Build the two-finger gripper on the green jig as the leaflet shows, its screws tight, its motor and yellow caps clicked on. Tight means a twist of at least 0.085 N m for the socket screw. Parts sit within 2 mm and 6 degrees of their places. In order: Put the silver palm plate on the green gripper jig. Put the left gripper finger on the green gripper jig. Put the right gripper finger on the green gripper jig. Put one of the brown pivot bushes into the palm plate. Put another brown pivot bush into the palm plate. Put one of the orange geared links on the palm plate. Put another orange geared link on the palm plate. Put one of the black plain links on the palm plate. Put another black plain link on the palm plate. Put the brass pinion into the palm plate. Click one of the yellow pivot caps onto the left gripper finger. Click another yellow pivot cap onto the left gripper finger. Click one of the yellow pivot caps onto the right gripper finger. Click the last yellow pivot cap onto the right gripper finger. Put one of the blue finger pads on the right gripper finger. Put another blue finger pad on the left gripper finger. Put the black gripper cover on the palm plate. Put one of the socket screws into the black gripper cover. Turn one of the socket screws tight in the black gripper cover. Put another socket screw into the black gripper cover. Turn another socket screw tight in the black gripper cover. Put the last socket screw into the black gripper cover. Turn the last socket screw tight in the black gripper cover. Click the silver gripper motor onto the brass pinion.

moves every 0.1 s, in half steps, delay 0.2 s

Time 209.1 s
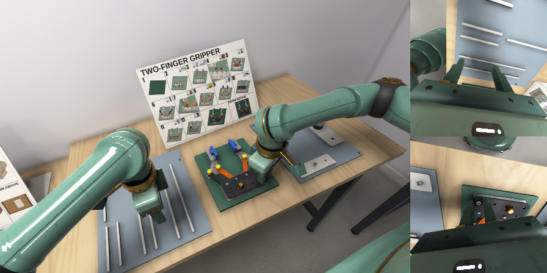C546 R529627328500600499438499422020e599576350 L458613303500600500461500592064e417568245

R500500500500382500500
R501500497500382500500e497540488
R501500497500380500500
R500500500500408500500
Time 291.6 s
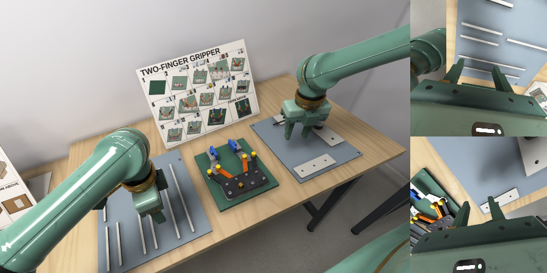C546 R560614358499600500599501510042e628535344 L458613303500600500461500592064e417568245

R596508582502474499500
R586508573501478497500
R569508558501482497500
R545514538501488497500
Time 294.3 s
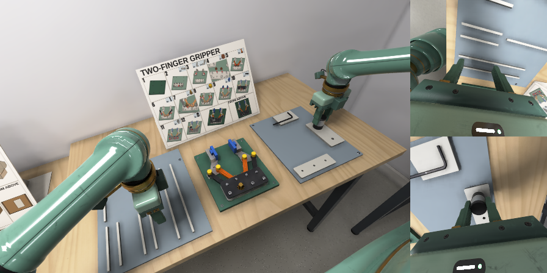C546 R590627385500600500592499539032e644550340 L458613303500600500461500592064e417568245

R501476497
hold
R500494500
hold
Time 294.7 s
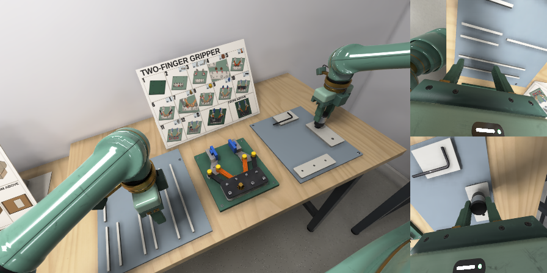C546 R590623385501600500592499539032e644549340 L458613303500600500461500592064e417568245

hold
R493490494
R481482484e496482500
R459484467
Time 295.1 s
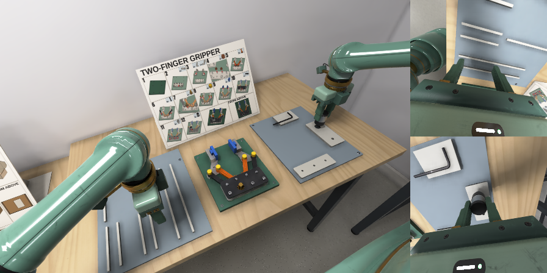C546 R590622385501600500592499539032e644548340 L458613303500600500461500592064e417568245

R436488448
R420490435
R408488427
R405490424
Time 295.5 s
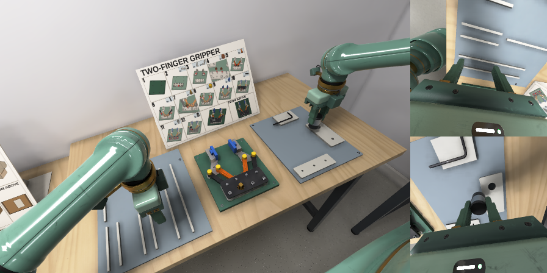C546 R580619377501600501592499539032e641545341 L458613303500600500461500592064e417568245

R405490424
R405490424499500503500e424468516
R405490424e419472513
R406488424e413474509
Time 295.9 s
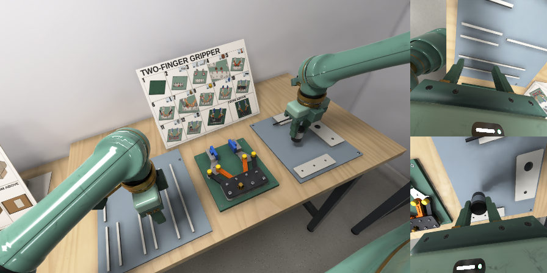C546 R560618361501600501592499539032e629540345 L458613303500600500461500592064e417568245

R404488422
R404490422
R405492424
R405490426
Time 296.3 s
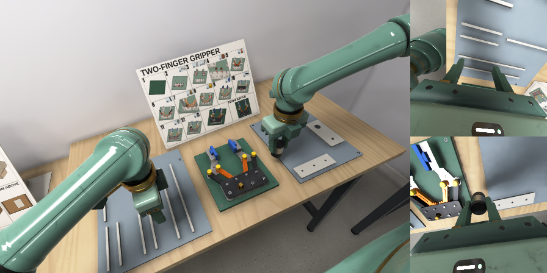C546 R540616345501600501592499539032e610534347 L458613303500600500461500592064e417568245

R407488425
R417490432
R433494447
R459502467
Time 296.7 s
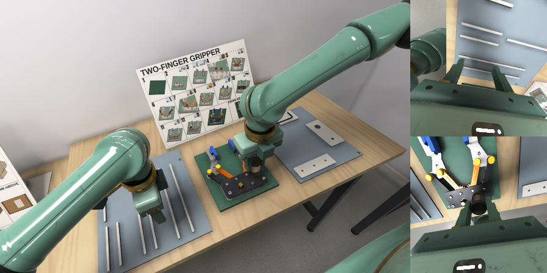C546 R520614329501600500592499539032e588530344 L458613303500600500461500592064e417568245

R478508483
R491506493
hold
hold
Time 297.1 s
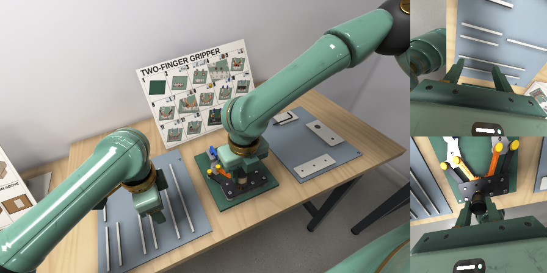C546 R512615323500600500592500539032e576531340 L458613303500600500461500592064e417568245

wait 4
R503506501
R505514502
R504510500
hold
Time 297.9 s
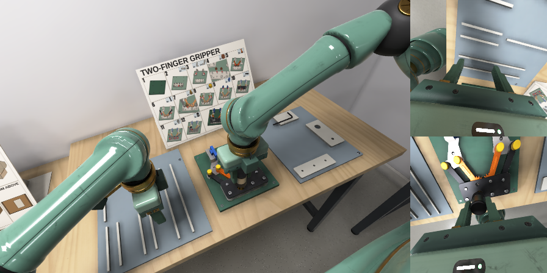C546 R512616323500600500592500539032e576531341 L458613303500600500461500592064e417568245

hold
R500512500
R500524500
R502520499
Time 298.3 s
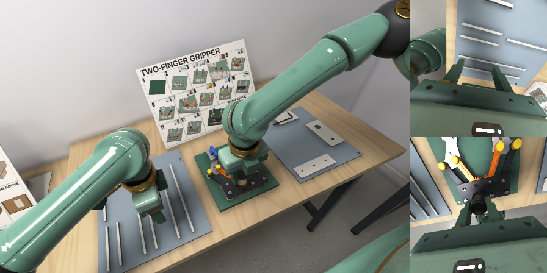C546 R512617323500600500592500539032e576532341 L458613303500600500461500592064e417568245

hold
hold
hold
hold
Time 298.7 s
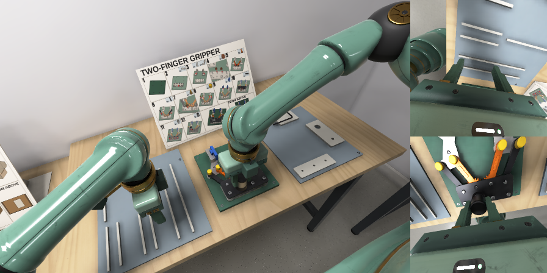C546 R512621323500600500592500539032e576534342 L458613303500600500461500592064e417568245

hold
R500508500
R500514500
R500512500
hold
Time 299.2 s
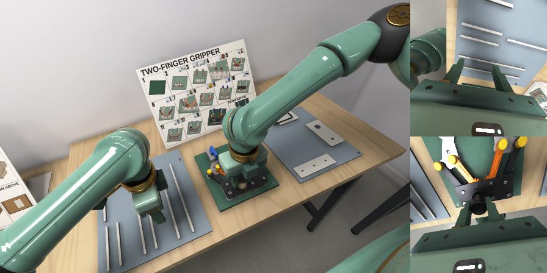C546 R512622323500600500592500539032e575535342 L458613303500600500461500592064e417568245

hold
R503500501
R503494501
R503492501
hold
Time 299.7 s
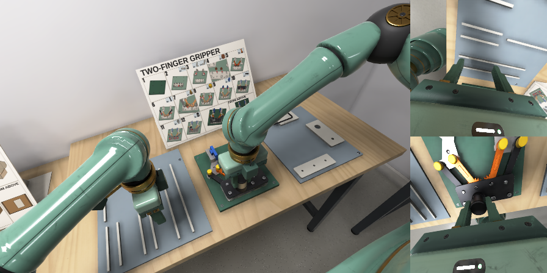C546 R512622323500600500592500539032e575535342 L458613303500600500461500592064e417568245

hold
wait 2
R500498500
R500500500
R503502501
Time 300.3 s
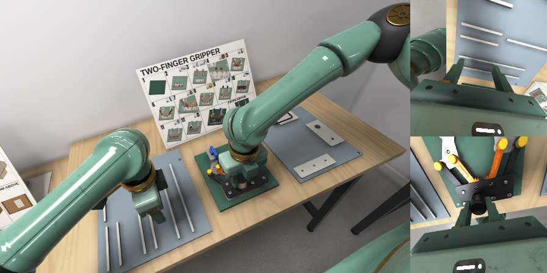C546 R512621323499600499592501539032e576535342 L458613303500600500461500592064e417568245

R503502501500500500514
R503500501500500500510
hold
hold
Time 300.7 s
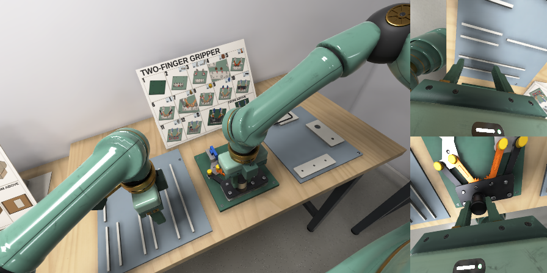C546 R512622323500600500592500539032e575535342 L458613303500600500461500592064e417568245

R499496498
R499480498
R501460497
R502436499
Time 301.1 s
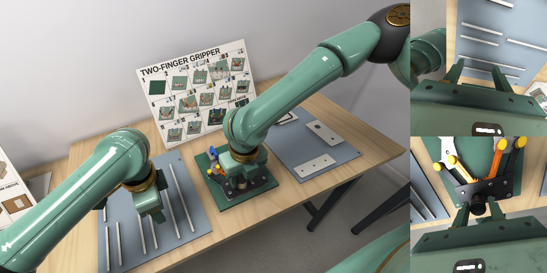C546 R512622323500600500592500539042e575535342 L458613303500600500461500592064e417568245

R510422503
R534432514
R563454528
R591478543
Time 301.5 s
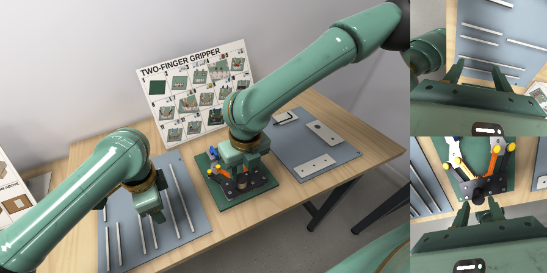C546 R513609323500600500592500539042e579527340 L458613303500600500461500592064e417568245

R608494553
R618506556
R615510555
R603510547
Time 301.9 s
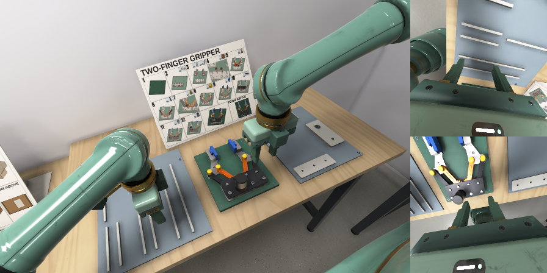C546 R530603332499600500592501539042e599524343 L458613303500600500461500592064e417568245

R587508540
R561506527
R537504517
R518504508
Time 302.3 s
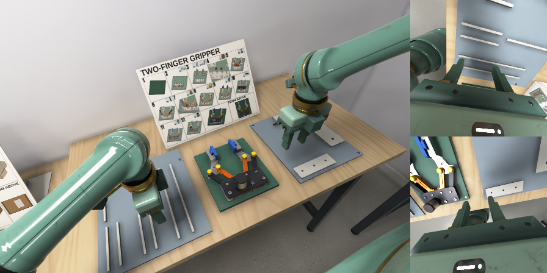C546 R551605342499600500592501539042e622529343 L458613303500600500461500592064e417568245

hold
R502500499
hold
hold
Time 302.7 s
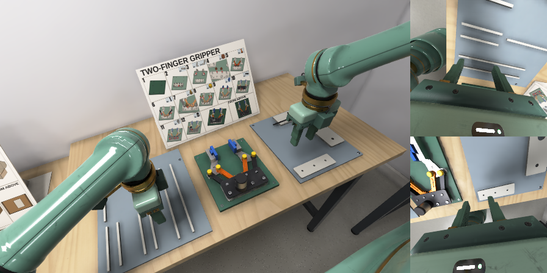C546 R556605344500600500592500539042e627530342 L458613303500600500461500592064e417568245

hold
hold
hold
hold
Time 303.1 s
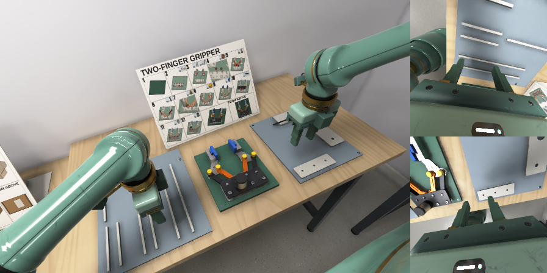C546 R556605344500600500592500539042e626530342 L458613303500600500461500592064e417568245

hold
hold
hold
hold
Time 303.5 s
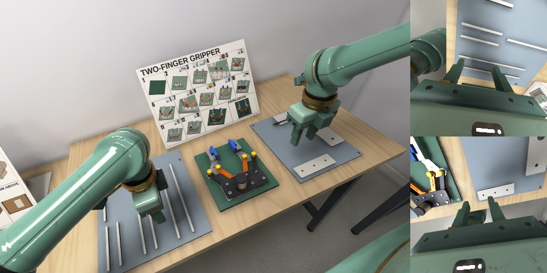C546 R556605344500600500592500539042e626530342 L458613303500600500461500592064e417568245

done
